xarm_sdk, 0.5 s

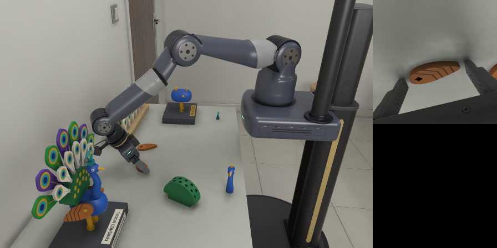R 536 205 777, -42 -28 -87, 54 -84 0, 92. Base. Camera 297 1065 1392, 8 -88 -46, -100 -9 0
arm.set_servo_cartesian([536.2, 204.8, 777.1, 179.7, 30.1, 32.9])
arm.set_gripper_position(709)
base.move(0.0, 0.0, 0.0)

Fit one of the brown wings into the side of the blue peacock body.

arm.set_servo_cartesian([535.7, 204.5, 776.9, 180.1, 30.5, 33.1])
arm.set_gripper_position(547)
base.move(0.2, 0.1, 0.0)
